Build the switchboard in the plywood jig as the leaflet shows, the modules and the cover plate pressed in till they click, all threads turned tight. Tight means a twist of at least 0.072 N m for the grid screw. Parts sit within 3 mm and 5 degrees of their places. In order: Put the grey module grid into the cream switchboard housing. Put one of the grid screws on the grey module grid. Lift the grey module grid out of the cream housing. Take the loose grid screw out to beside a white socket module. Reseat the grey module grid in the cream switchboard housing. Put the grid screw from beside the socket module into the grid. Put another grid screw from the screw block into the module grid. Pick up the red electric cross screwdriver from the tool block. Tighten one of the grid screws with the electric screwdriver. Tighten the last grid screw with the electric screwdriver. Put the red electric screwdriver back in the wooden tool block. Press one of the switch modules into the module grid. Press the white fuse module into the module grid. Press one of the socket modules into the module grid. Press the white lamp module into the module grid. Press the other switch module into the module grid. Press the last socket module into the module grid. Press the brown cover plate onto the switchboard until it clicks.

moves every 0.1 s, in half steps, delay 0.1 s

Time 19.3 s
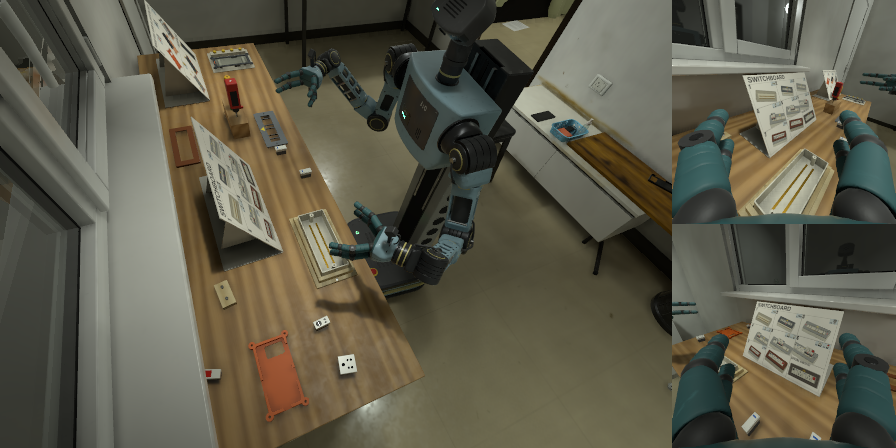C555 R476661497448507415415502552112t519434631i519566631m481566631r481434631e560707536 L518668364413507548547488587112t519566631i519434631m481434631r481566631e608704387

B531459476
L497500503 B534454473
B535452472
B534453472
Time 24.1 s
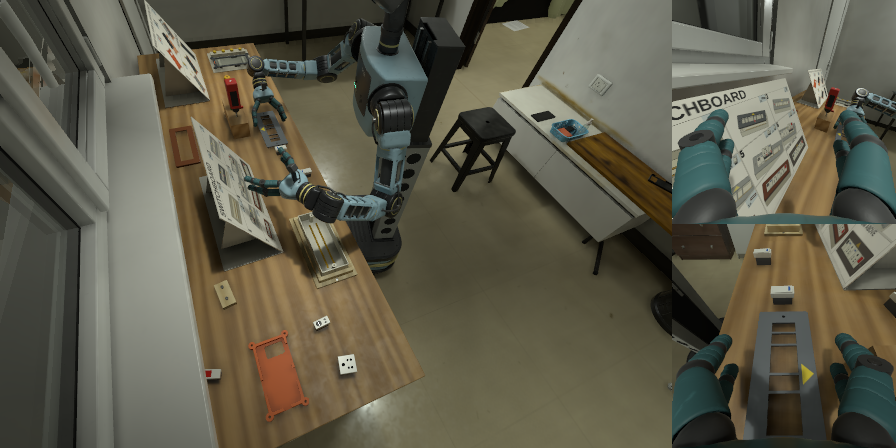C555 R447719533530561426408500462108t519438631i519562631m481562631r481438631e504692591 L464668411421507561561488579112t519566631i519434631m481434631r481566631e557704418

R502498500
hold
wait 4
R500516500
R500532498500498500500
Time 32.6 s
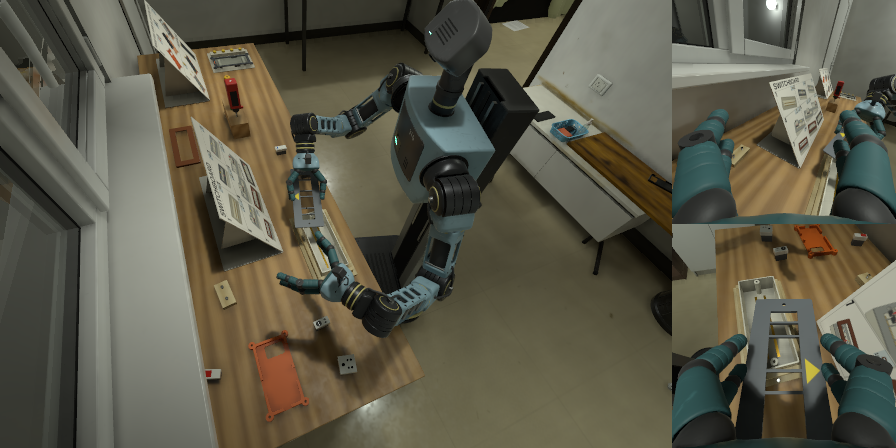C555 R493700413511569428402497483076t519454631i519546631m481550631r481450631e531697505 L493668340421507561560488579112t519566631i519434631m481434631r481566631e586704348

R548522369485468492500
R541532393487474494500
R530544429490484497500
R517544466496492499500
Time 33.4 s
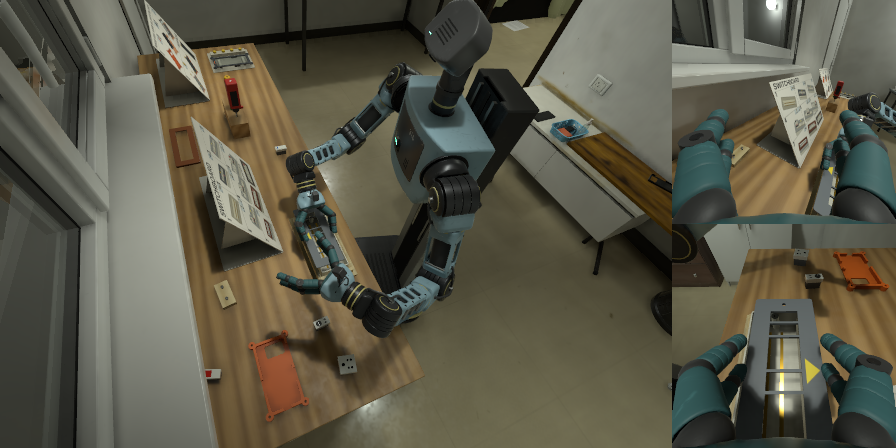C555 R503710387530561427408500462076t519454631i519546631m481550631r481450631e529699487 L493668340421507561560488579112t519566631i519434631m481434631r481566631e586704348

R502500502
hold
hold
R501498504
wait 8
L503496505
hold
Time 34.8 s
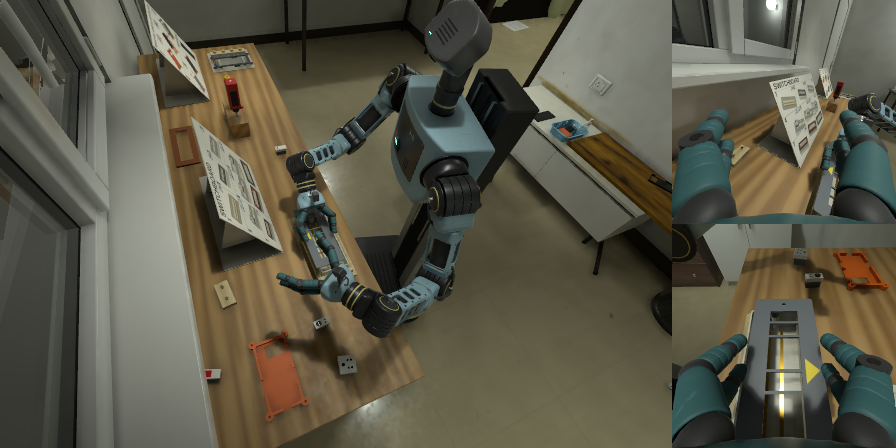C555 R503710388530561427408500462076t519454631i519546631m481550631r481450631e529699487 L493668340421507561560488579112t519566631i519434631m481434631r481566631e586704348

hold
hold
R516504504500498500500
R530508504502498498500
R530516504
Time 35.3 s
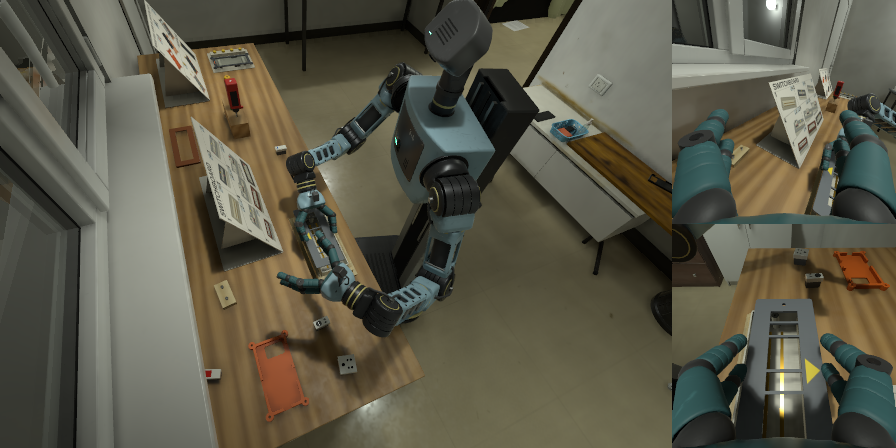C555 R503710388530561427408500462076t519454631i519546631m481550631r481450631e529699488 L493667341421507561560488579112t519566631i519434631m481434631r481566631e587704348

R520522503
R510528503
R504530503
R502522502
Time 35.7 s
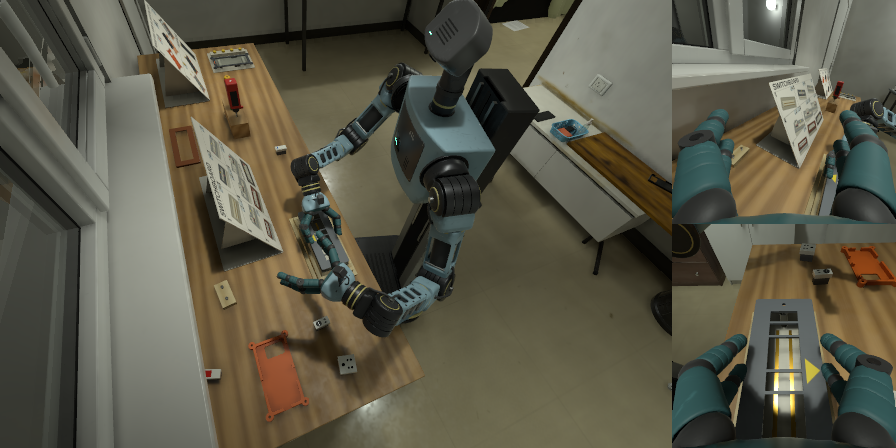C555 R507714388531561427408501461076t519454631i519546631m481550631r481450631e532700489 L493667341421507561560488579112t519566631i519434631m481434631r481566631e587704348

hold
hold
hold
hold
Rt500487500i500514500m500465501r500534501
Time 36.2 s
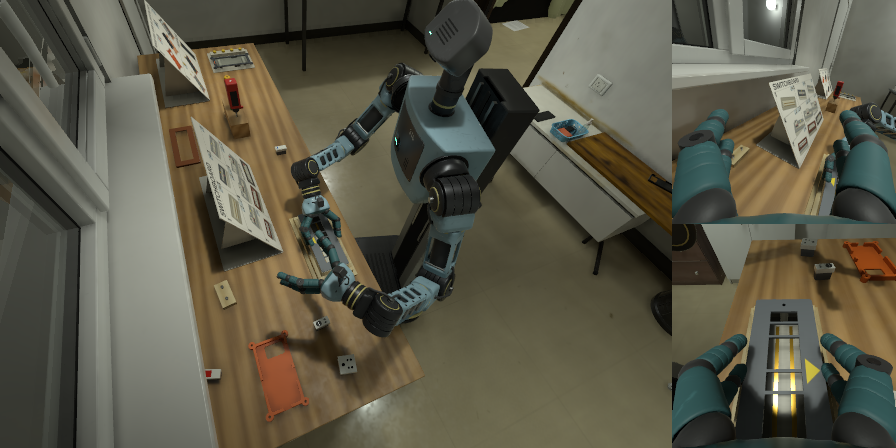C555 R507717388531561427408501461076t519454631i519546631m481550631r481450631e532701489 L493667341421507561560488579112t519566631i519434631m481434631r481566631e587704348

Rt500480500i500520500m500474507r500526507
Rm500478507r500522507
Rm500481506r500519506
Rm500484504r500516504
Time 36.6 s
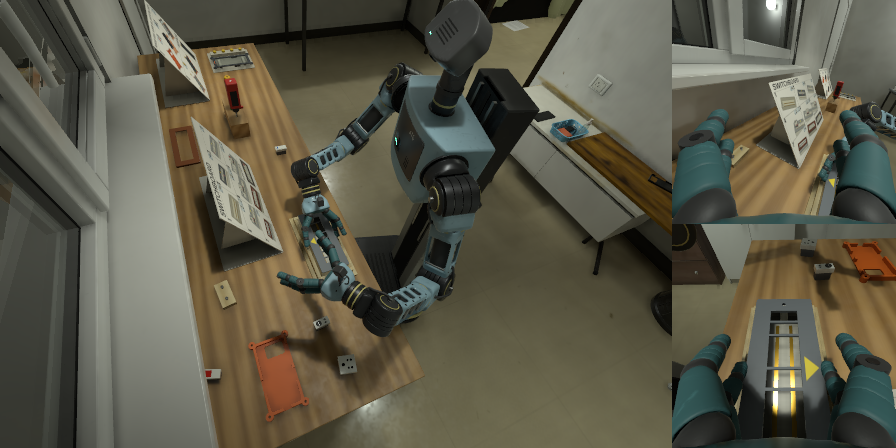C555 R507716388531561427408500461112t519435631i519564631m481551636r481449636e532700489 L493667341421507561560488579112t519566631i519434631m481434631r481566631e587704348

Rm500487503r500513503
Rm500490502r500510502
R502504498500500500500m500493501r500508501
Rm500495501r500505501
Rm500498500r500502500
Rm500501499r500500499
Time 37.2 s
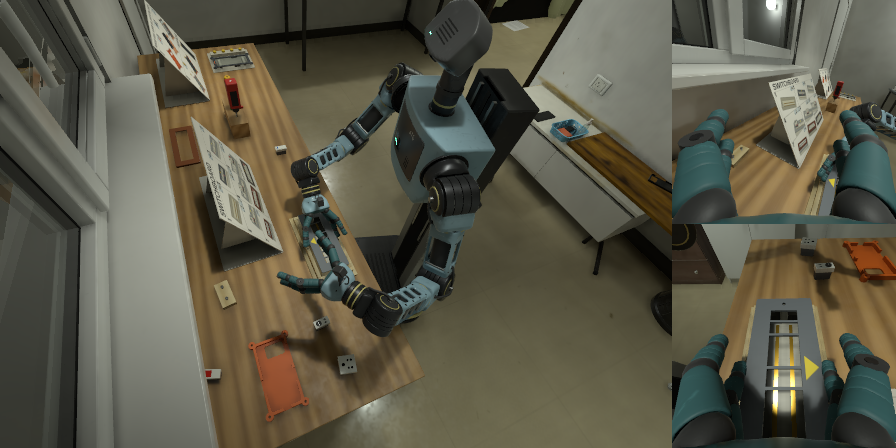C555 R506716388531562428408501461112t519434631i519566631m481552637r481447637e532700489 L493667341421507561560488579112t519566631i519434631m481434631r481566631e587704348

Rm500503498r500497498
Rm500505497r500495498
Rm500508497r500493497
Rm500510497r500491497
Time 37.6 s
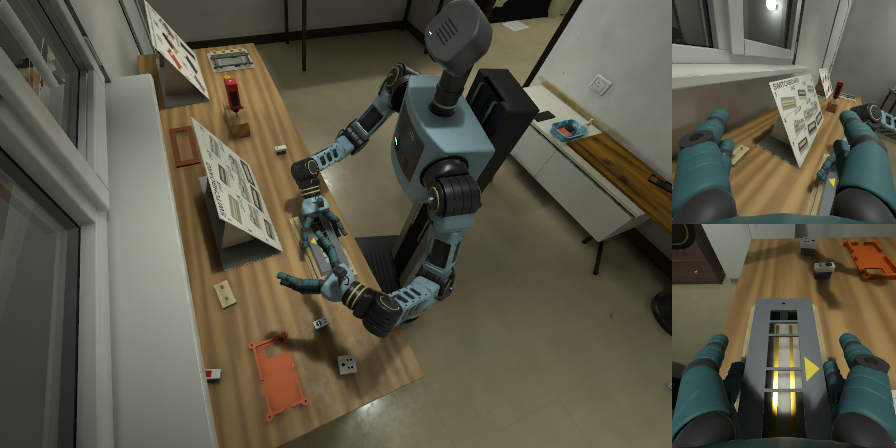C555 R507717388531562428408501461112t519434631i519566631m481556635r481444635e532701489 L493667341421507561560488579112t519566631i519434631m481434631r481566631e587704348

Rm500509497r500492497
R502498502r500494498
hold
Rr500498499
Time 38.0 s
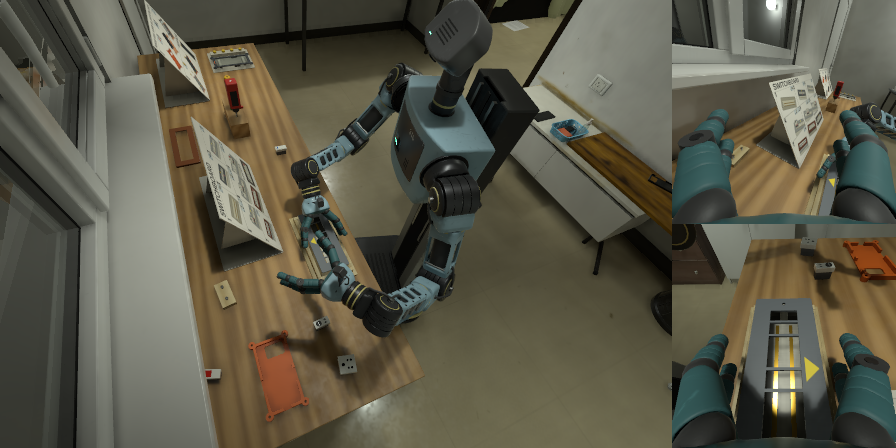C555 R507717388531561428408501461112t519434631i519566631m481565631r481435632e532701489 L493667341421507561560488579112t519566631i519434631m481434631r481566631e587704348

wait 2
L501496504
L499486510508502501500
L493468521520506503500e493498491
L487442535536514503500e488494482
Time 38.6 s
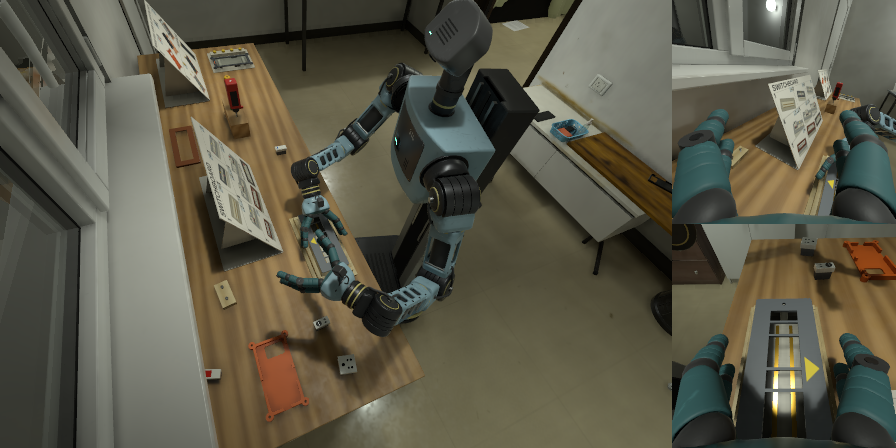C555 R507717388531561428408501461112t519434631i519566631m481566631r481434631e532701489 L493666341422506562561487578112t519566631i519434631m481434631r481566631e586704348

L485416548553522499500e481490473
L486390561571532496500e474486466
L489368567588542488500e469484461
L494354570604556476500e464478457
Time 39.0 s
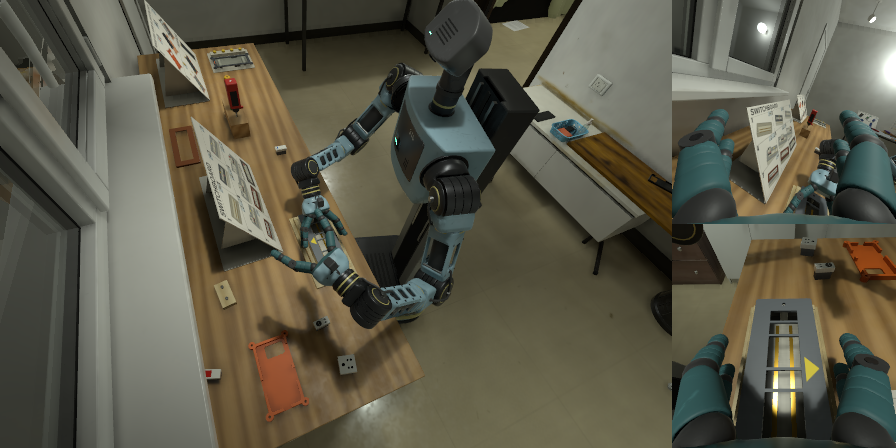C555 R507717388531562428408501461112t519434631i519566631m481566631r481434631e532700489 L490652349430486570570464562112t519566631i519434631m481434631r481566631e584703344

L497346566619570460500e460474452
L494348558629586441500e457468448
L484358544638602418500e457462444
L465378532643614396500e458454442
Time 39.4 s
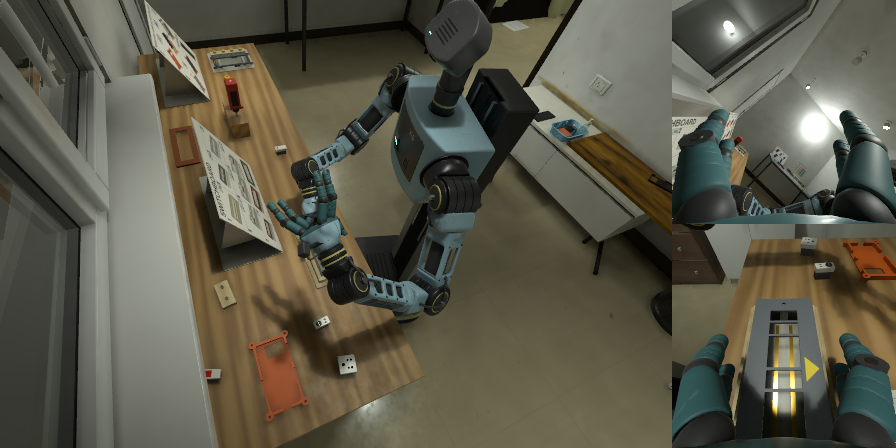C555 R507717388531562428408501461112t519434631i519566631m481566631r481434631e532701489 L490626360452451573567426494112t519566631i519434631m481434631r481566631e577699336

L441406518644624376500e459448442
L422426497643626366500e463446444
L417434472643622366500
L422434453645616372500
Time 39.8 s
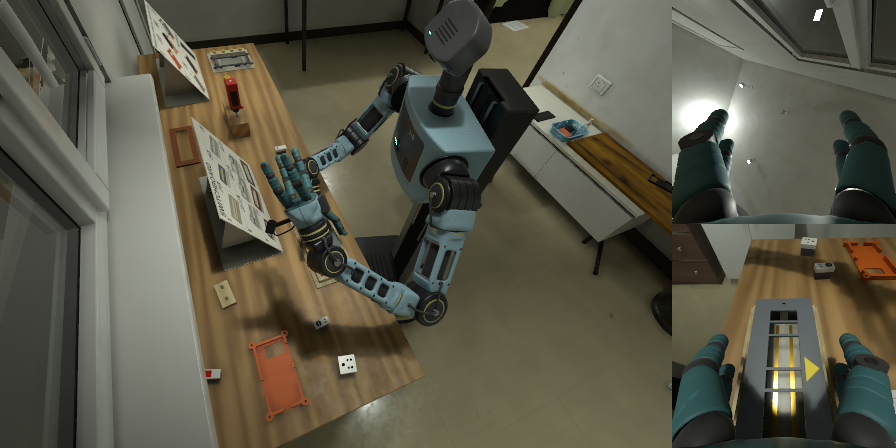C555 R507717388531562428408501461112t519434631i519566631m481566631r481434631e532701489 L480609361455429554481448416112t519566631i519434631m481434631r481566631e570690326

L431440446646612379500
L438454455645610383500
L441474472645608385500
L449494491643602386500e482448469
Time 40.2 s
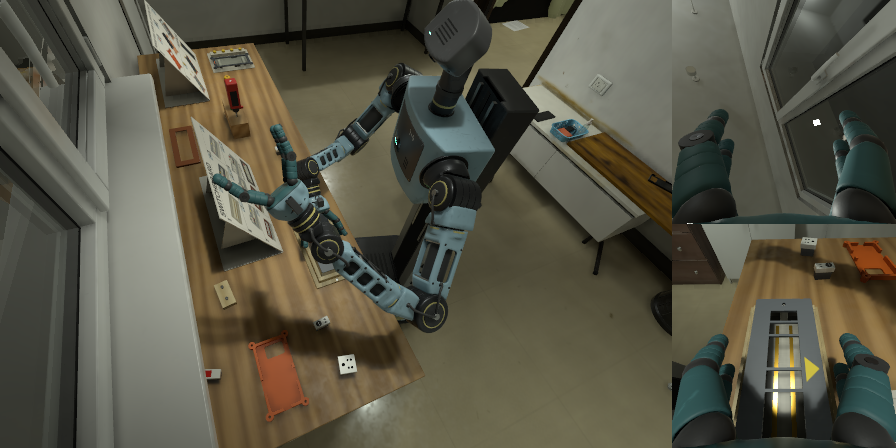C555 R507717388531561428408501461112t519434631i519566631m481566631r481434631e532701489 L468600352432434533429548449112t519566631i519434631m481434631r481566631e566681319

L460512511639592386500e486448472
L470534528633580383500e490448472
L474568543624568374500e492444473
L479612554610552362500e494442473
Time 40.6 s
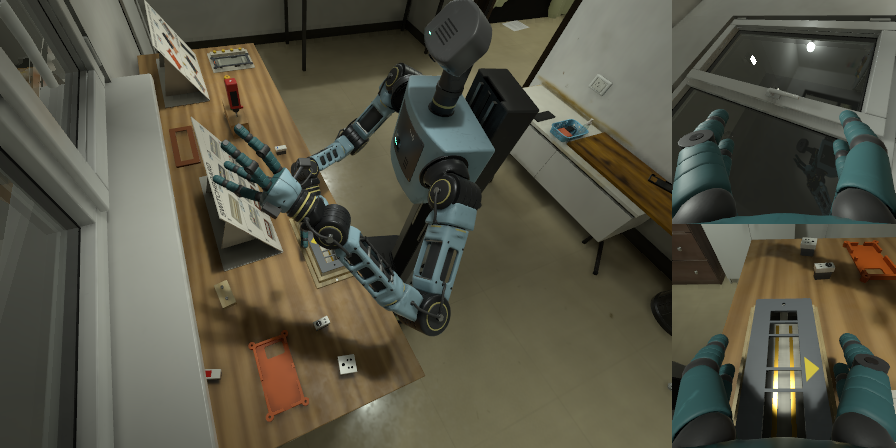C555 R507717388531561428408501461112t519434631i519566631m481566631r481434631e532701489 L460604354413462532475589537112t519566631i519434631m481434631r481566631e563673314

L492642555590536357500e496438473
L513654550572524360500e501442476
L535644539554514370500e501446480
L549622529542506387500e502454484
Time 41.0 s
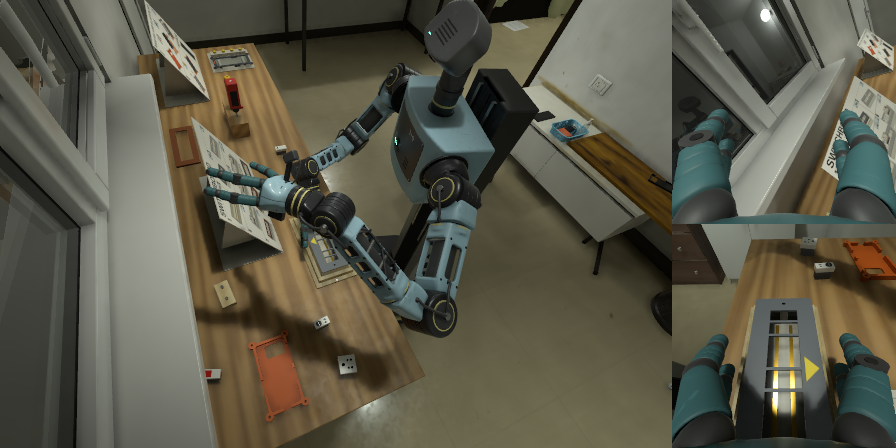C555 R507717388531561428408501461112t519434631i519566631m481566631r481434631e532701489 L458627362411514544545549575112t519566631i519434631m481434631r481566631e563664310

L554596519529502405500e497462490
L549570513520498428500e501474492
L537544507513498449500e499482496
L524524503
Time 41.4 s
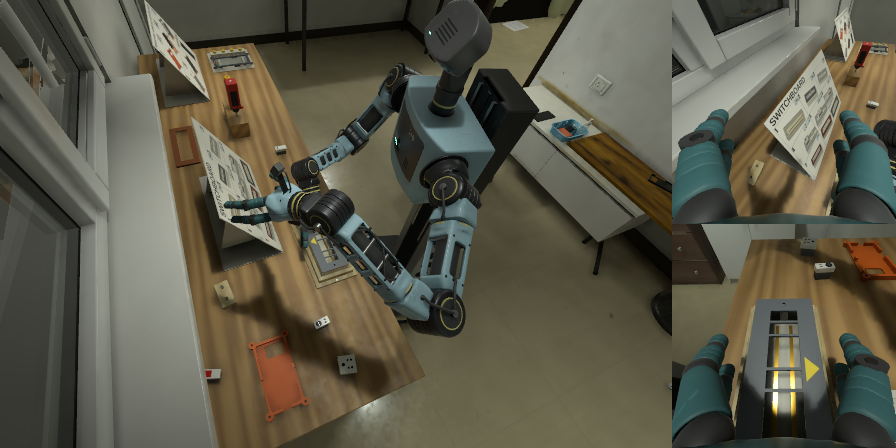C555 R507717388531561428408501461112t519434631i519566631m481566631r481434631e532701489 L466644365428548551560507579112t519566631i519434631m481434631r481566631e564658308

L514510504502500486500
hold
hold
L502498502
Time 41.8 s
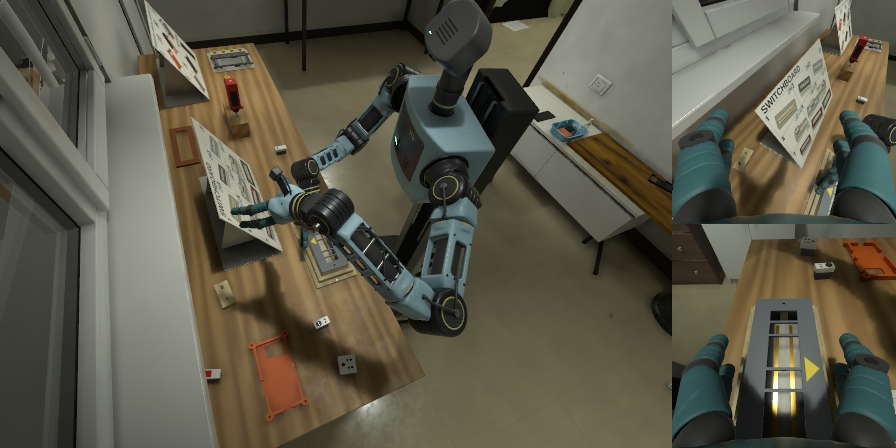C555 R507717388531561428408501461112t519434631i519566631m481566631r481434631e532700489 L468646366433553551560500580112t519566631i519434631m481434631r481566631e564656307

hold
R502492502t500507500i500493500m500493500r500507500 L498504500t500493500i500507500m500507500r500493500
R502468502t500512500i500488500m500488500r500512500 L486526496502496502500t500488500i500512500m500512500r500488500
R497444510500502500500i500488500m500488500r500512500 L473554488503490505500t500488500i500512500m500512500r500488500
R479428533498514502500t500510500i500489500m500489500r500511500 L466582469503480505500t500489500i500511500m500511500r500489500
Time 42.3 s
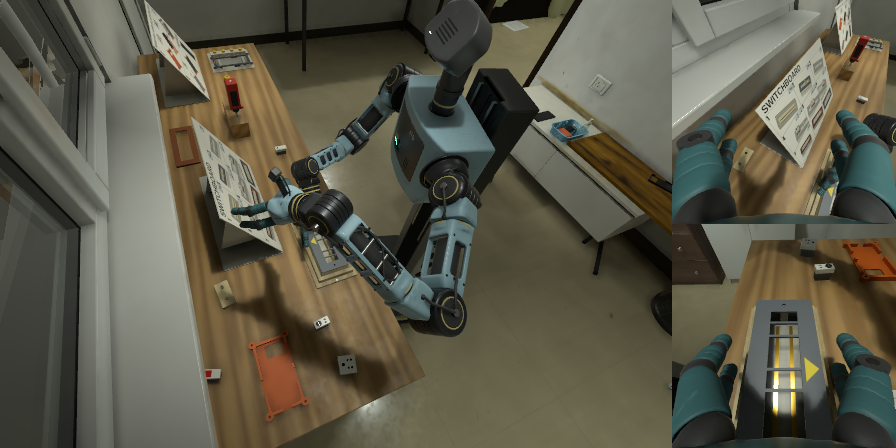C555 R507715388531562428408501461105t519440632i519561631m481561632r481440631e532700489 L468647365432553551560500580104t519560631i519439631m481439631r481561632e564657307

R459426563498524502500t500511500i500489500m500489500r500511500 L465600449501472504500t500489500i500511500m500511500r500489500
R441434589496534499500t500511500i500489500m500489500r500511500 L471610433500468502500t500489500i500511500m500511500r500489500
R432442602494540499500t500510500i500489500m500489500r500511500e517504567 L476616424498468500500t500489500i500511500m500511500r500489500
R427452609494544499500t500504500 L476620424496472497500t500489500i500511500m500511500r500489500
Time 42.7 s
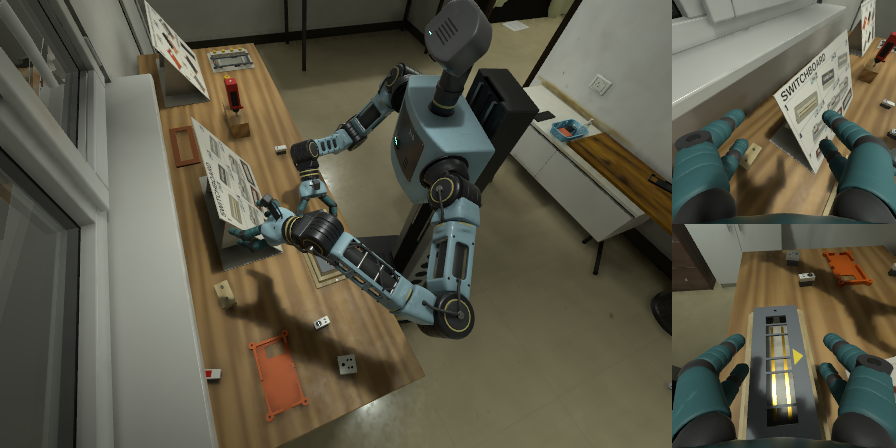C555 R501704396522561424404500472078t519453632i519548631m481547632r481453631e531699495 L461662358425551543549499587077t519546631i519452631m481452631r481548631e569659307

R424462611494546499500t500517498i500473496m500473496r500527496 L470622425496476497500t500489500i500511500m500511500r500489500
R424470615494546501500t500505499i500492499m500492499r500508499 L459622432496482497500t500488500i500511500m500511500r500489500
R422478614494546501500t500519496i500473494m500473494r500527494 L446620438498484498500t500488500i500512500m500512500r500488500
R422486614494546501500t500493501i500511501m500511501r500489501 L432616448499486496500t500488500i500512500m500512500r500488500
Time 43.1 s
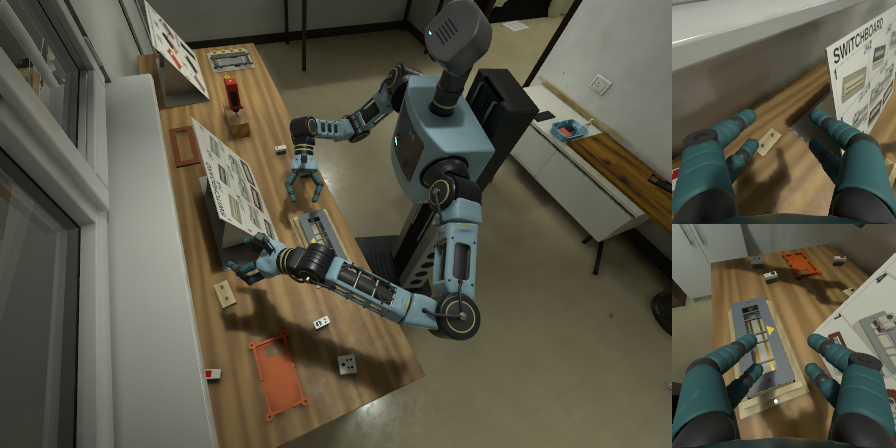C555 R488697414502558419400499497046t519467631i519529630m481529630r481471630e535700506 L456682345421552532537500593052t519533631i519464632m481464632r481535632e573662307

R425494609496546499500t500492501 L420612463497484495500t500494500i500513500m500513500r500487500
R437502594496540499500r500482502 L417612485496480497500t500494499i500506499m500506499r500494499
R451504574498530500500 L425610502498478500500i500506499m500506499r500494499
R472504545498518502500t500499500m500504500 L448598509498482500500t500494499i500507498m500507498r500493498e453548550
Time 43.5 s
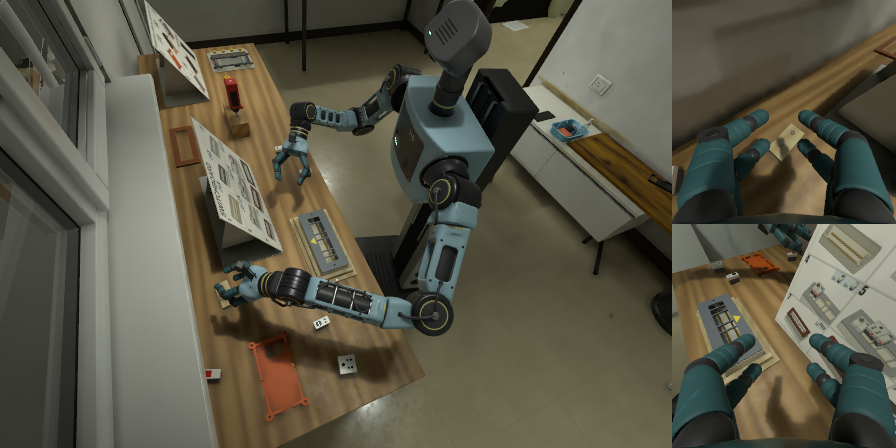C555 R475695431482556419402500522059t519461631i519536631m481536631r481464631e541699515 L443701338420554525529499596029t519522631i519477632m481477631r481522632e564674314

R487502522 L473580508t500487496i500520493m500520493r500480493
L489550505t500495499i500509498m500509498r500491498
Lt500503501i500497501m500497501r500503501
L502508502
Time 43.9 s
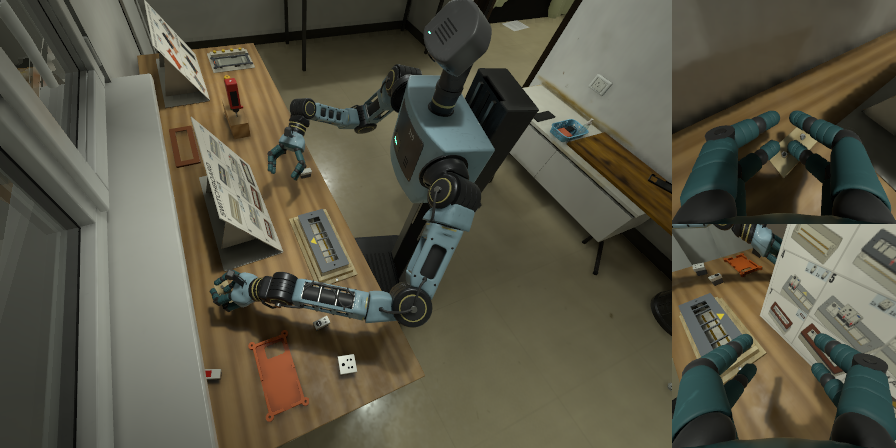C555 R471696437476555420404500529063t519460631i519539631m481540631r481460631e543699518 L437715339418554519522500597005t519512629i519490627m481490627r481509628e558680321

Li500492503m500492503
hold
Lr500502501
hold
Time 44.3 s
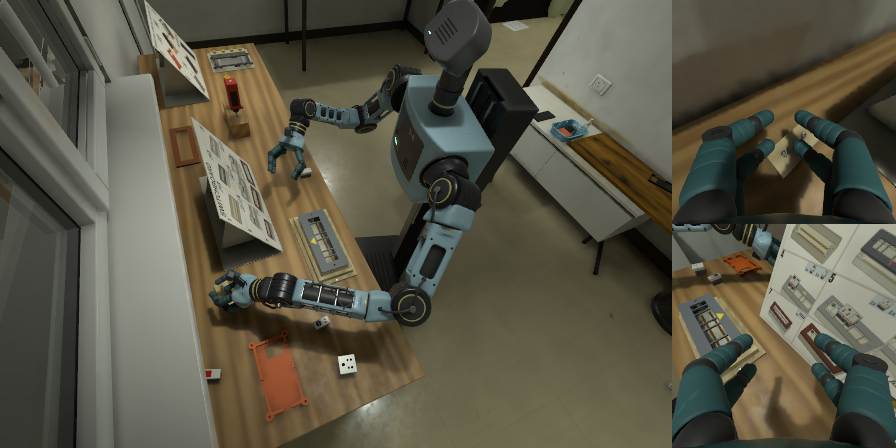C555 R471696437475555420404499529063t519460631i519540631m481540631r481460631e543699518 L437716339418554518522500598021t519519631i519481631m481481631r481519631e558681321

L500498500
R502498500 L500498498
hold
hold
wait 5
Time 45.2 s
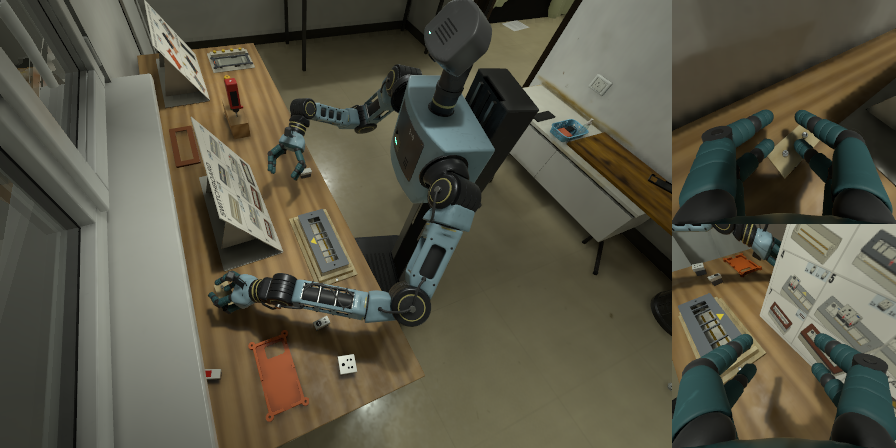C555 R471696437475555420404499529063t519460631i519540631m481540631r481460631e543699518 L436716339418554518522500598021t519519631i519481631m481481631r481519631e558681321

L504512503t500498500i500503499m500503499r500497499
L505524505t500495498i500508497m500508497r500492497
L507534505t500499499i500503499m500503499r500497499
L505532505t500496499i500506498m500506498r500494498
L504522503t500501501i500499501m500499501r500501501
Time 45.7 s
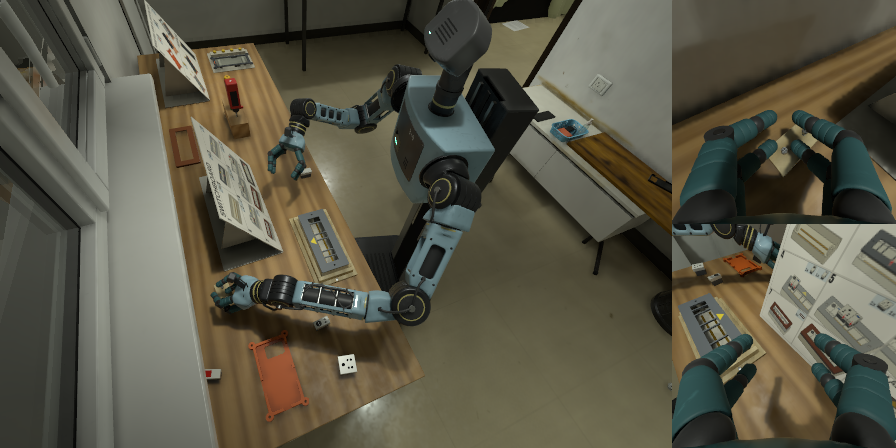C555 R471696437475555420404499529063t519460631i519540631m481540631r481460631e543699518 L437720339418554518522500598013t519515630i519486629m481486629r481515630e558682322

Lt500497499i500503499m500503499r500496499
Lt500495499i500508498m500508498r500492498
Lt500500501i500500501m500500501r500500501
Lt500499500i500503500m500503500r500497500
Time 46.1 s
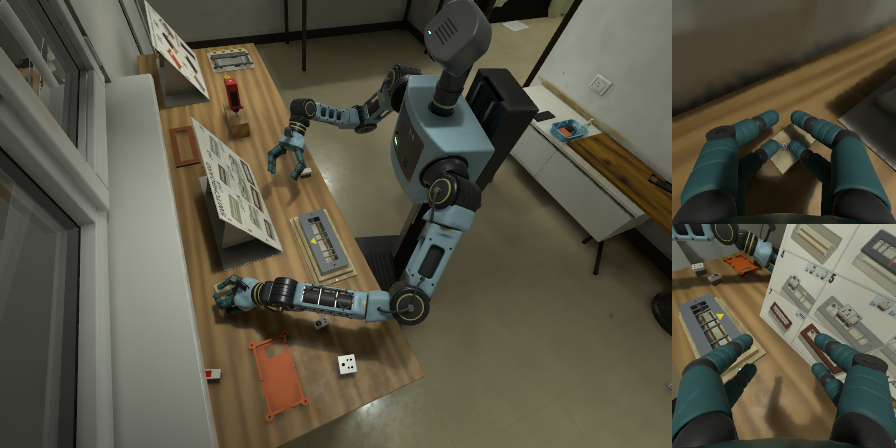C555 R471696437475555420404499529063t519460631i519540631m481540631r481460631e543699518 L437723339418554518522500598009t519513629i519488629m481488629r481512629e558683323

Lt500504501i500494502m500494502r500506502
Lt500502501i500495502
hold
Lt500501501m500498501r500502501
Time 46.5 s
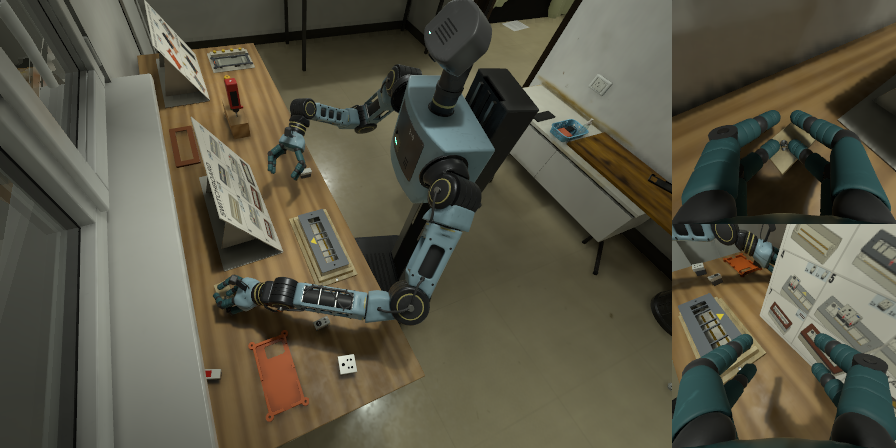C555 R471696437475555420404499529063t519460631i519540631m481540631r481460631e543699518 L437723339418554518522500598011t519515630i519487630m481486630r481514630e558683323

R502498500
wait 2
L498498502
L496498501
L496498501
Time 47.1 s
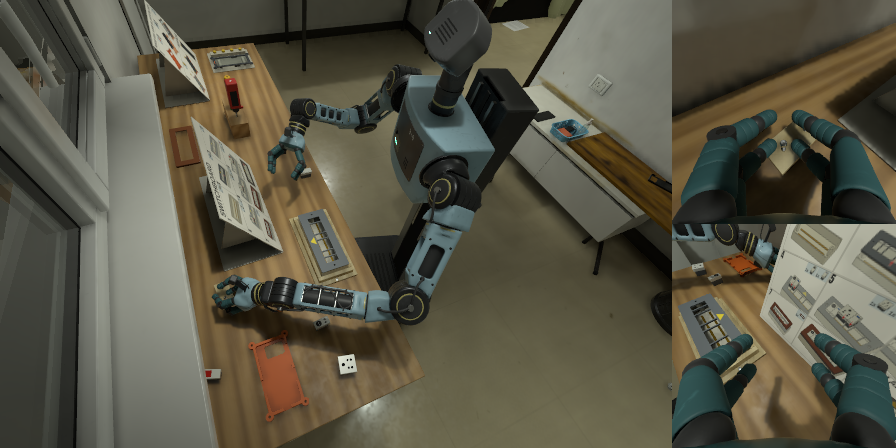C555 R471696437475555420404499529063t519460631i519540631m481540631r481460631e543699517 L437723339418554518522500598014t519516631i519485631m481484631r481516631e558683323

hold
R502500500
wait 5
L500498502
L500500502
L500502502
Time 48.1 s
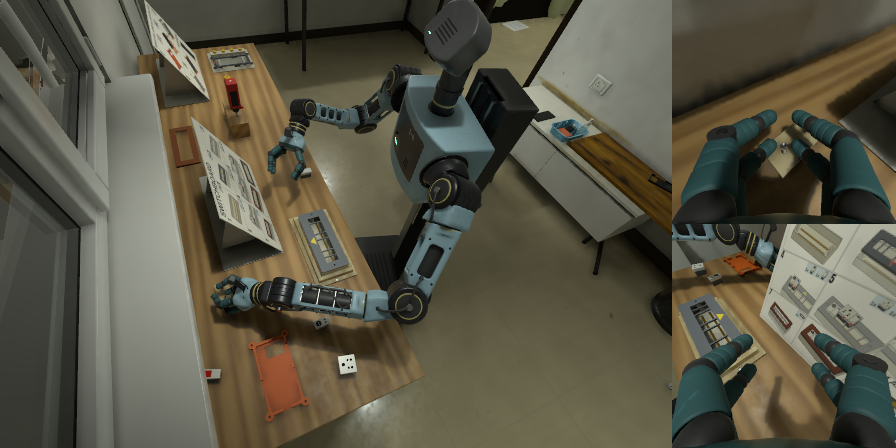C555 R471696436475555420404499529063t519460631i519540631m481540631r481460631e543699517 L436723339418554518522500598014t519516631i519485631m481484631r481516631e557683323

hold
hold
hold
Lt500497500i500503500m500503500r500497500
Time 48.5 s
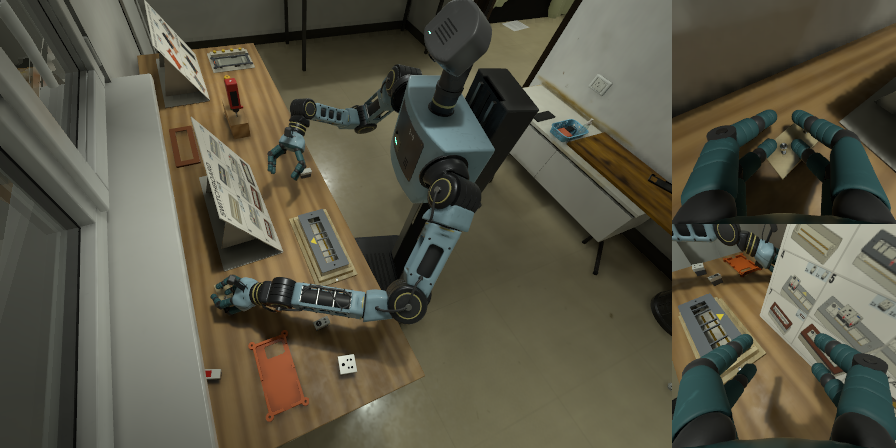C555 R471696436475555420404499529063t519460631i519540631m481540631r481460631e543699517 L436723339418554518522500598014t519516631i519485631m481484631r481516631e557683324

Lt500495500i500505500m500506500r500494500
Lt500494500i500506500
Lt500494500i500506500m500506500r500494500
Lt500494500i500506500m500506500r500494500
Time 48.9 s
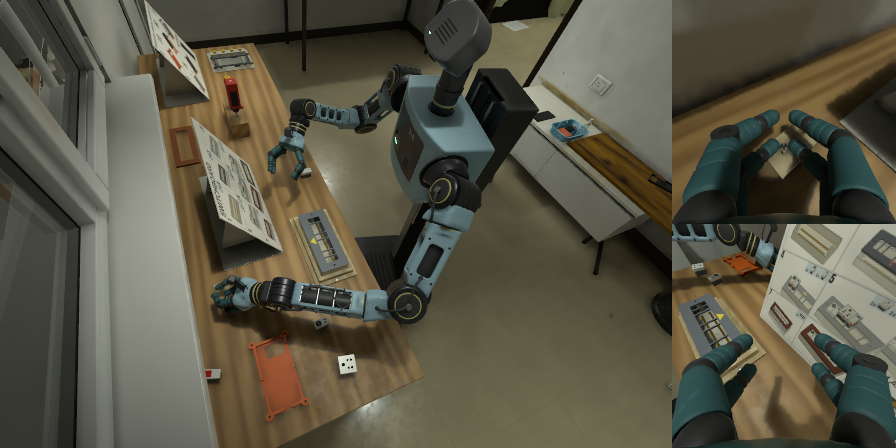C555 R471696436475555420404499529063t519460631i519540631m481540631r481460631e543699517 L436723339418554518522500598007t519511631i519489631m481488631r481512632e557683324

Lt500494500i500506500m500501500r500499500
Lt500498498i500504498m500506497r500494497
Lt500497497i500506496m500509495r500491495
L502496500t500499498i500503497m500506497r500493497
